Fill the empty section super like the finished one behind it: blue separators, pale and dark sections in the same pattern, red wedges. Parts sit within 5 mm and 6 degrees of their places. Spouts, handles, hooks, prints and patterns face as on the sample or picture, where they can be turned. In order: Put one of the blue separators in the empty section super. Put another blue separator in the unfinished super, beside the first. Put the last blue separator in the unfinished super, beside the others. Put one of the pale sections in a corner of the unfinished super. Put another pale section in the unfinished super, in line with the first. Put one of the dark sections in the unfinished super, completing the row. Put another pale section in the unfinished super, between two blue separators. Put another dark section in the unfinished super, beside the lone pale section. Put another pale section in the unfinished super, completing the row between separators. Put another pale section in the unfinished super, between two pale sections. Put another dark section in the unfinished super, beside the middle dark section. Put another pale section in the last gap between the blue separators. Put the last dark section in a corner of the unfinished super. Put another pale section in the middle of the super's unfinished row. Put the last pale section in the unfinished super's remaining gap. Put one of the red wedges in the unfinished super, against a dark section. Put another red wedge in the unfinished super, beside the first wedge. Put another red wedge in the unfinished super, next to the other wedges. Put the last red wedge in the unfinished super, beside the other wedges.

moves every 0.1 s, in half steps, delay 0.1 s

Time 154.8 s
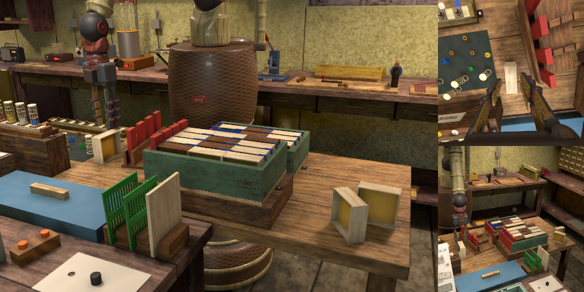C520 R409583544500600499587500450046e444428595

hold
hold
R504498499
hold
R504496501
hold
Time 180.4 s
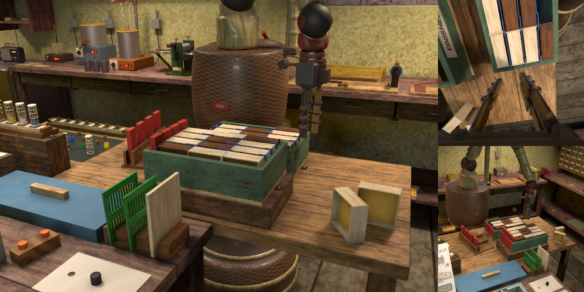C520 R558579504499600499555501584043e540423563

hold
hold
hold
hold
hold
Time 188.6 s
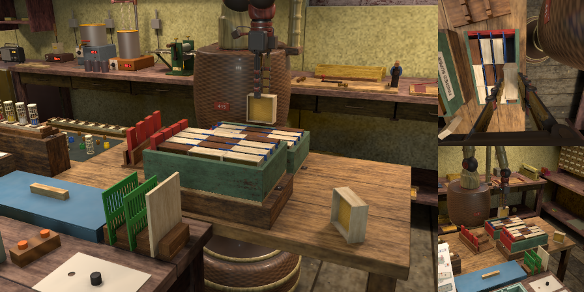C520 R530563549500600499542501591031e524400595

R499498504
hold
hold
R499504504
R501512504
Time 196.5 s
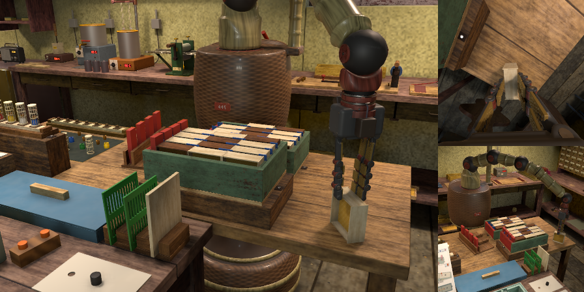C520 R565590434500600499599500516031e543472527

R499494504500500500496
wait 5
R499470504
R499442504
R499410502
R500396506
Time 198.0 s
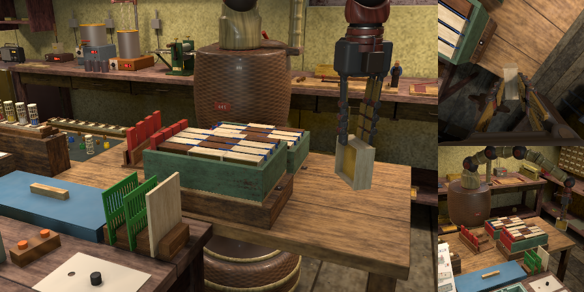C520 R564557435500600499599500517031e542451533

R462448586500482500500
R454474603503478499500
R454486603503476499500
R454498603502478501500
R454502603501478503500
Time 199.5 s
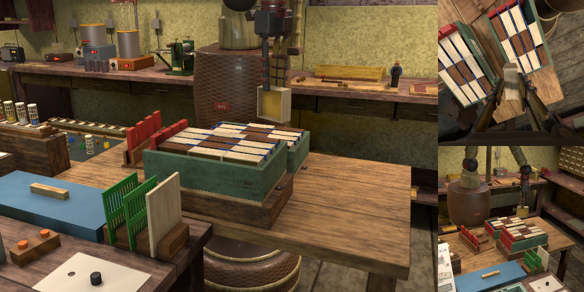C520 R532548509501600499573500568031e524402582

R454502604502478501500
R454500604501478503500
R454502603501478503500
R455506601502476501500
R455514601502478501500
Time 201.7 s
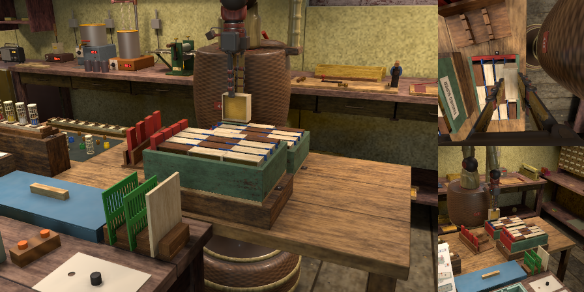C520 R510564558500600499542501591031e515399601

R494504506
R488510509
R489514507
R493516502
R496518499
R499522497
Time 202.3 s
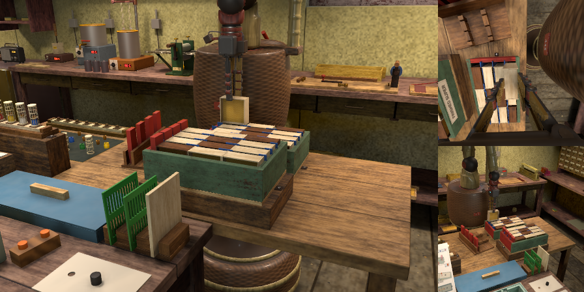C520 R508567558500600499542500591031e513401598

R502538501
R506552502
R511560500
R514556497
R511544500
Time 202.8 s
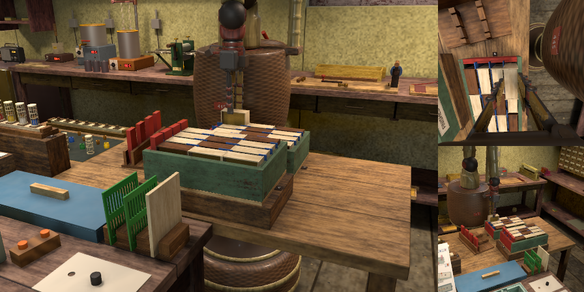C520 R509579557500600500542500591031e513409586

R504528501498500499512
R499514504
hold
hold
hold
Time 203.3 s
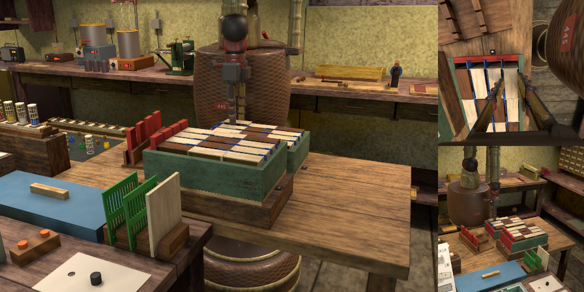C520 R511586557500600499542501591032e513415580

hold
hold
hold
R501474504500500500485
R496450505500502500500
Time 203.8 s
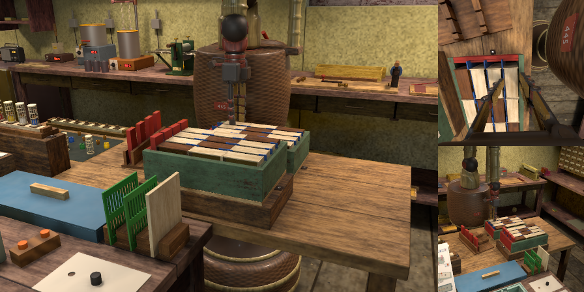C520 R511586557500600499542501591043e513415580

R475442504500514500500
R451454506503528499500
R437470505503536499500
R432482505500538500500
R431488507499538502500
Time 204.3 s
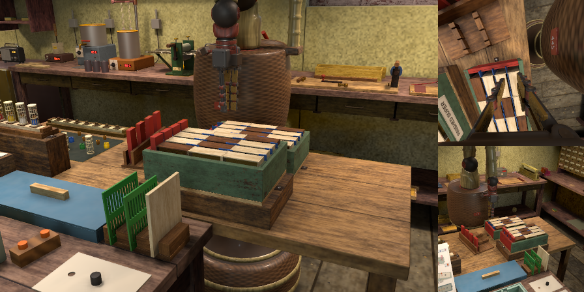C520 R503575558501600499556500583028e509407589

R433490508501538503500
R433494508502538501500
R431496507502540501500
R430496506499540502500
R430494506499538502500
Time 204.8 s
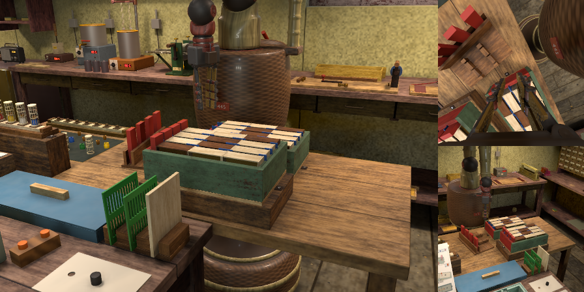C520 R485574559501600499581500559028e499406592

R433496508502538501500
R432496505502538501500
R432496505499540502500
R431496507499540502500
R433496508501538503500
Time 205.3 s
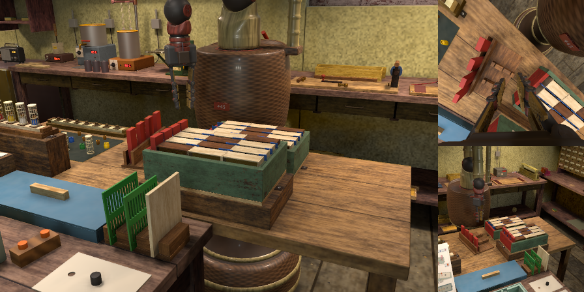C520 R467573560501600499596500527028e490407593

R432496505501538503500
R432498505502538501500
R434500506500538500500
R440502506499534502500
R447504506499530502500
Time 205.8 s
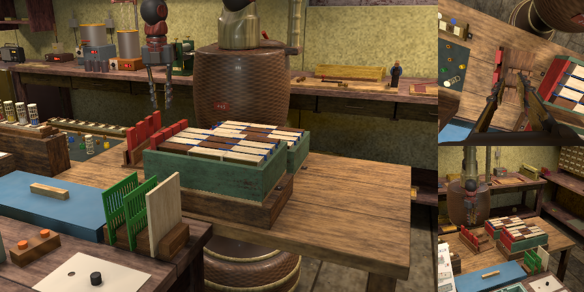C520 R449573561501600499600499492028e480410594

R462506505501522503500
R476506502502514501500
R489506500500508500500
R496504501499504502500
hold
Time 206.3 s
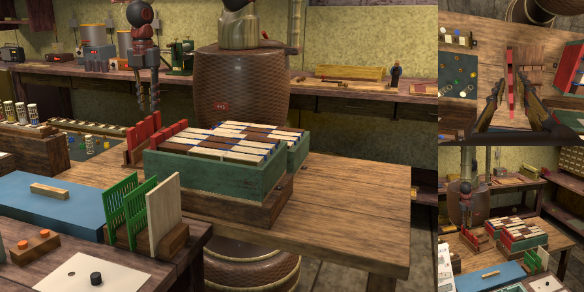C520 R440575562501600499597499474028e474413594

hold
hold
hold
hold
R504498501
hold
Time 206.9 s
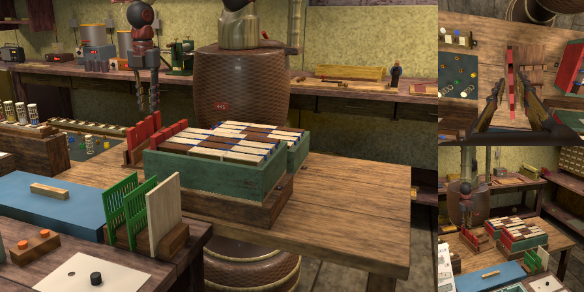C520 R440576562500600499597500474028e474413593

hold
hold
R501514504
R501530504
R502538505
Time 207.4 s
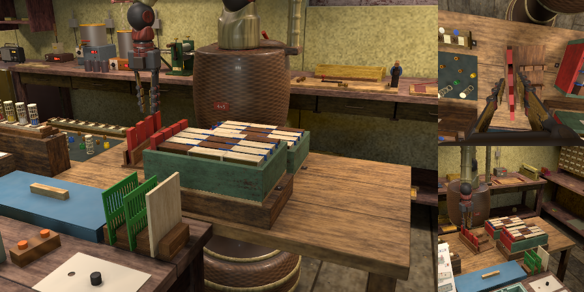C520 R440578562500600499597500474028e474413593

R501532503500500500479
R501520503
R501506503
hold
hold
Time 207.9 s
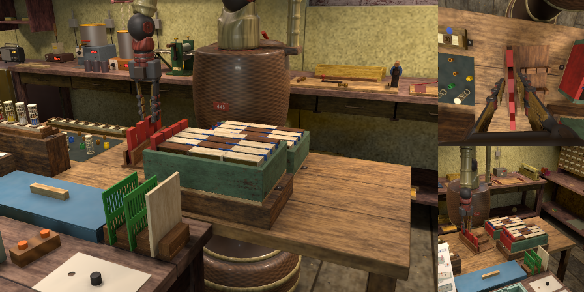C520 R440584562500600499597500474027e470419590

hold
hold
hold
hold
R502472501
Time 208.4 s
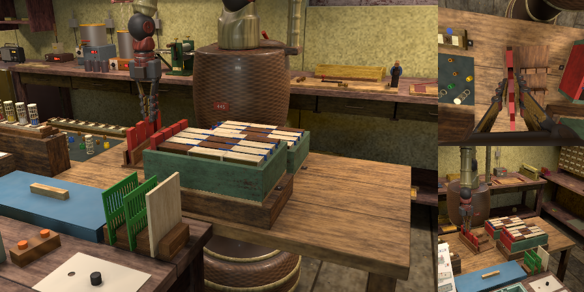C520 R440584563500600499597500474013e470419590

R502444501
R502414501
R507400498
R529402485501502498500
R558420470501506498500
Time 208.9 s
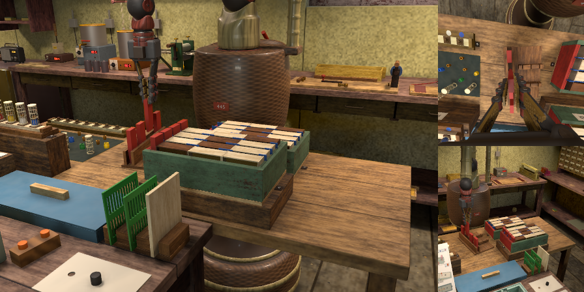C520 R441566562499600499596500474013e479408597

R580448457502508501500
R592470451501508498500
R598484446499510497500
R600492447499510497500
R599496449499510497500
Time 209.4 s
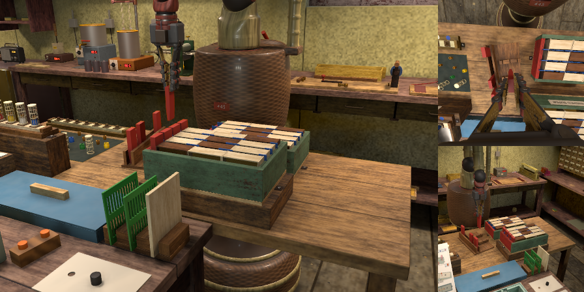C520 R463556549499600500594501466013e494400599

R597500450499510497500
R590504452499508497500
R579508458499508497500
R557510472499506497500
R534510483
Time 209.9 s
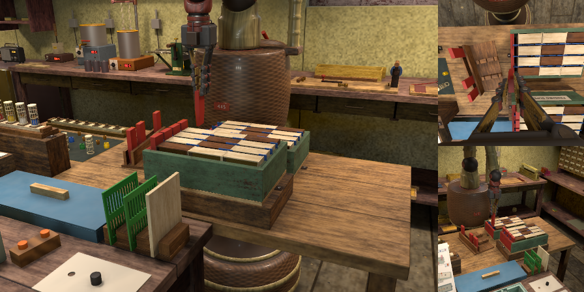C520 R486558537499600500591501459013e504401592

R517510494499502497500
R506506500
R501502503
hold
hold
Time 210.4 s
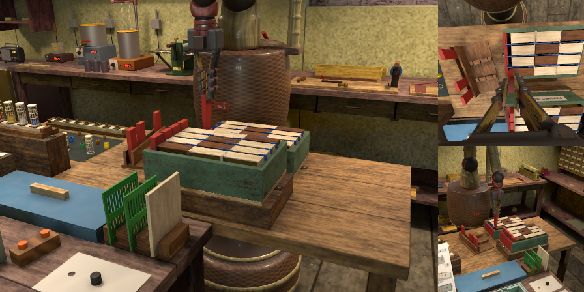C520 R489560535500600500591500458013e505402589

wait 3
R497496503
hold
R497496503
hold
hold
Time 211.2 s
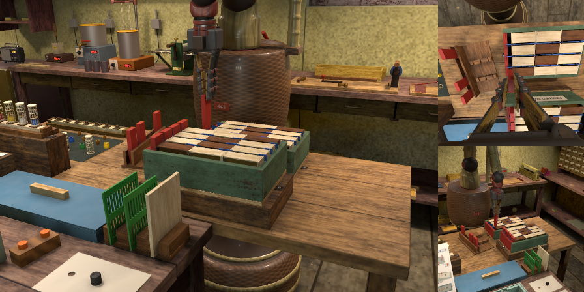C520 R489560535500600499591500458013e505402589

R497502501
R496506499500498500500
R497512501
R501514504
R502520507
R501524509
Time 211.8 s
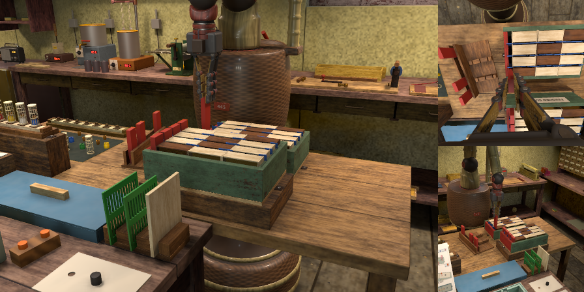C520 R489563535500600500591500459013e504404587

R501536504
R499546502
R498556499
R499560502
R501560504
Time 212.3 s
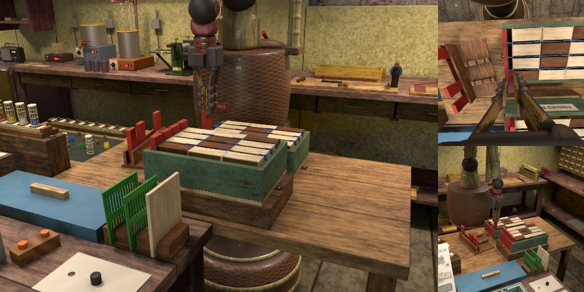C520 R489573535500600500591500459013e502410579

R501550504
R499540502
R497530501497500501521
R497514501
R498502499
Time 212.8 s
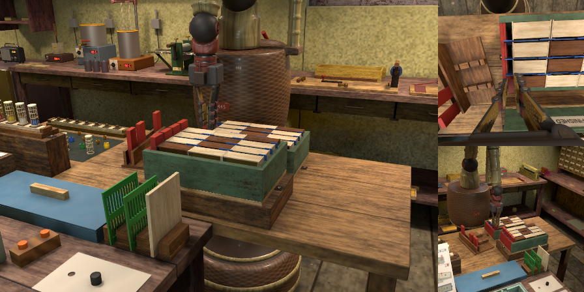C520 R489584535500600500591500459013e500418572

R498502499
hold
hold
hold
hold
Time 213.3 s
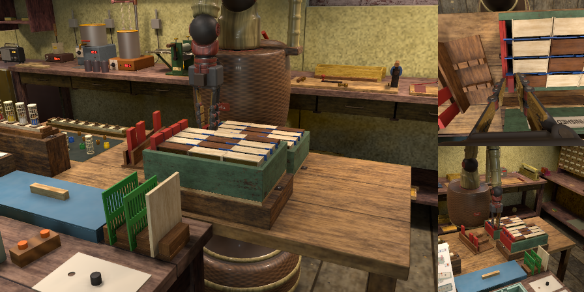C520 R489585535500600499591500459029e500418571

hold
hold
hold
R499472502500500500494
R494446504
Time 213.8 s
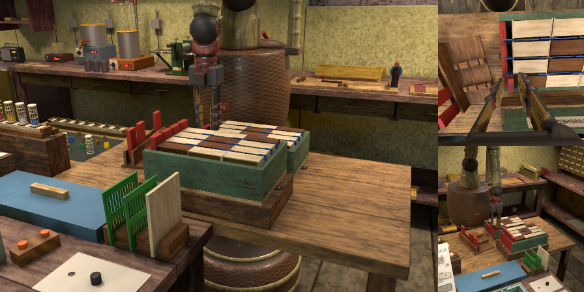C520 R489585535500600499591500459034e500418572

R471434509500498500500
R441442517501494498500
R414462520501492498500
R398480523500492500500
R393494525502492501500
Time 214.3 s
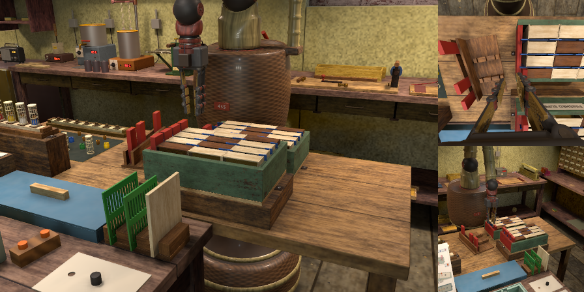C520 R475572538501600499593499463028e496410582

R393498525501490503500
R393500525501490503500
R393502525499490502500
R400506523499492502500
R413510522501492503500
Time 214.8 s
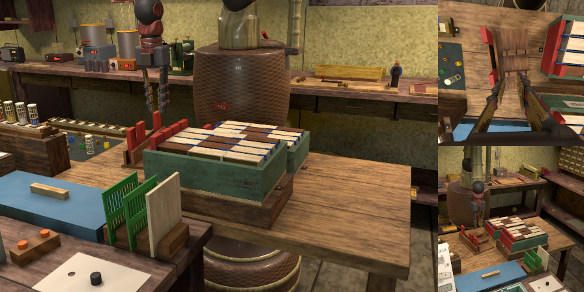C520 R447572544501600499596499471028e482412586

R439512516
R464512510
R485510505501498503500
R495506502
hold
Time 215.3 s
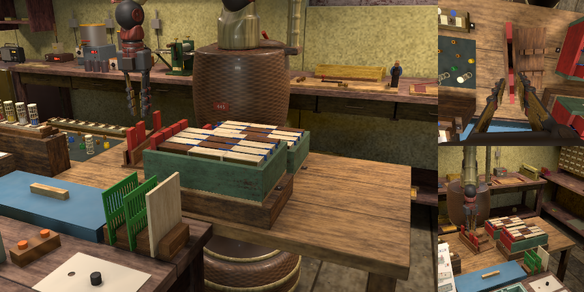C520 R435575547500600500597500474028e473416586

hold
hold
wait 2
R504498501
hold
hold
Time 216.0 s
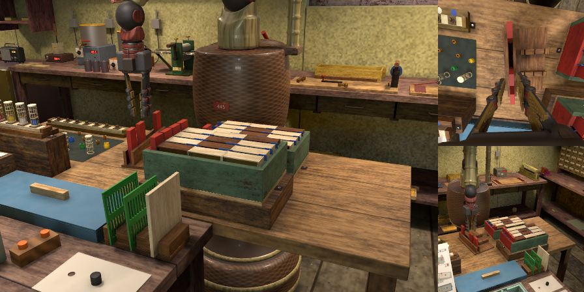C520 R435576547500600500597500474028e473416586

R502496501
hold
R502500501
R502512501
R502528501498502499500
R502536501
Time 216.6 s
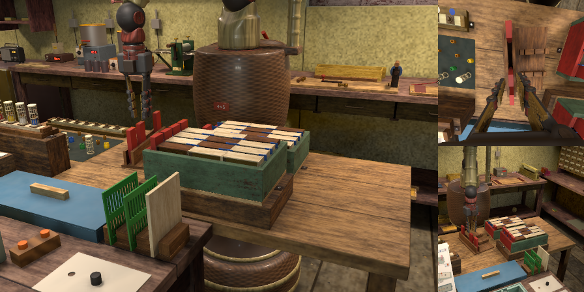C520 R436578547500600500597500474028e472417585

R501532503
R501516503
R501504503
hold
R502496501500500500479
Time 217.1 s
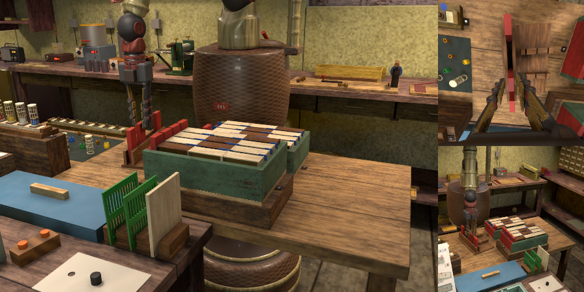C520 R436584547500600499596500473028e469422582

R502498501
hold
hold
hold
hold
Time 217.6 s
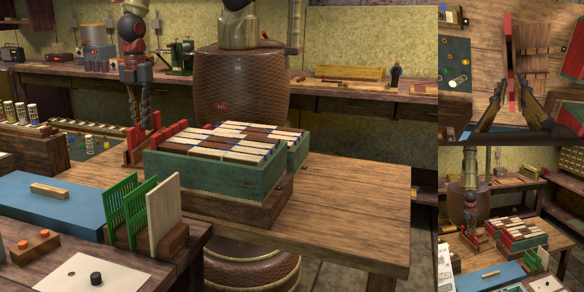C520 R436584547500600499596499473015e469422582

hold
hold
hold
hold
hold
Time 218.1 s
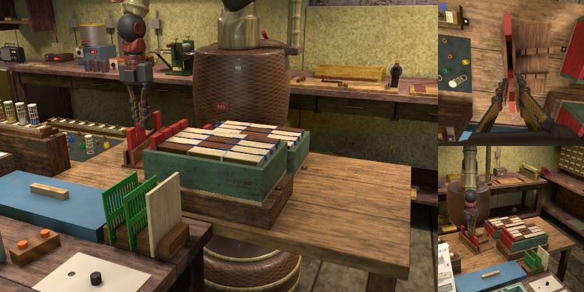C520 R436584547500600499596499473013e469422582

hold
R501474503
R501448503
R502418501
R506404500
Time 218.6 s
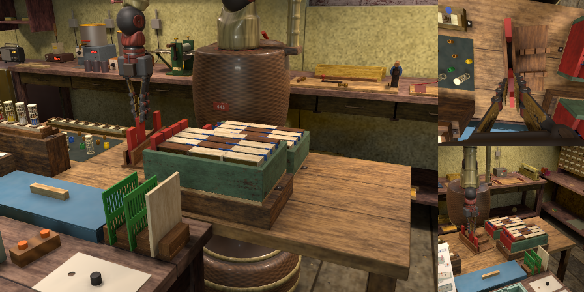C520 R436577547500600499596500473013e471418584

R525404501499502502500
R548414503497504501500
R577436505495506502500
R594456504493506502500
R602474505493508502500
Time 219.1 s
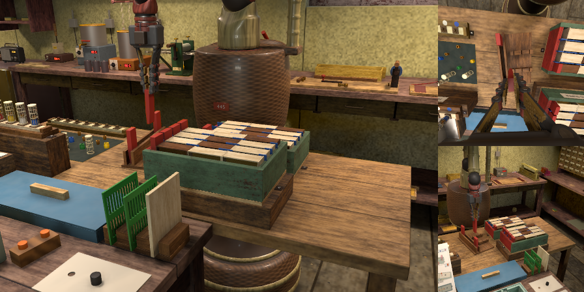C520 R447557547498600496595501470013e487403596

R605480504493508502500
R605486504491508501500
R604490506491508501500
R606494507492508499500
R604498506492508499500
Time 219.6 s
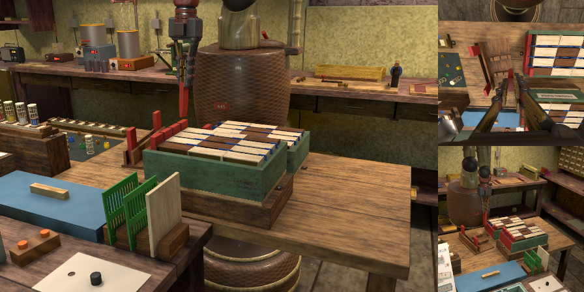C520 R475553548494599489593502463013e503397605

R593510506492508499500
R579520505492506499500
R552524504
R528524504
R510518502498502499500
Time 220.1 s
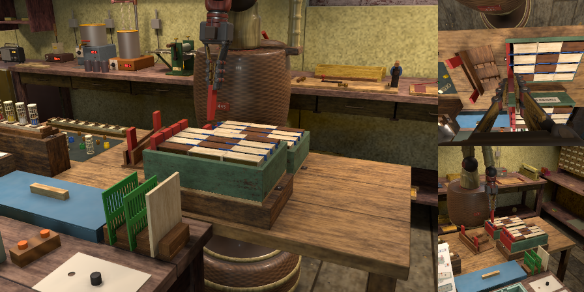C520 R495557549492598484591500459013e512397609

R504510501
R501502503
hold
R499498504
hold
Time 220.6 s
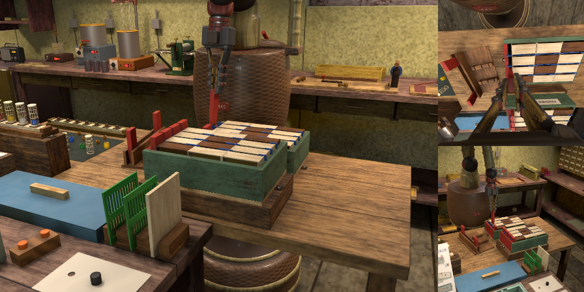C520 R495559549492598483591500458013e512399606

hold
hold
hold
R497496503
hold
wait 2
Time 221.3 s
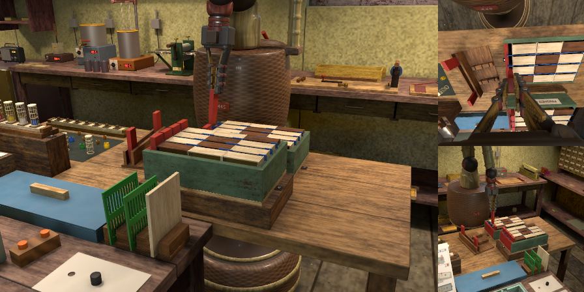C520 R495559549492598484591500458013e512398606

R497502501499498497500
R494510500
R495518502499498497500
R499522504501500498500
R496518499508500496500
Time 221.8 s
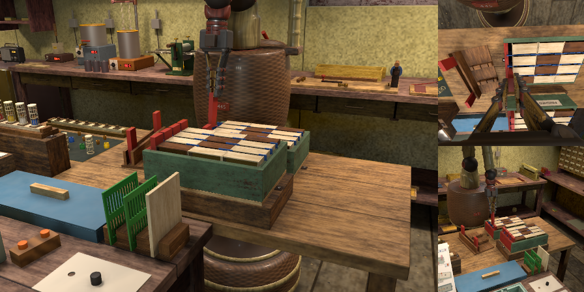C520 R494563548494598483591498459013e510399603

R490512486515500493500
R489512479521500489500
R490520479521500490500
R493540489513500494500
R498558499
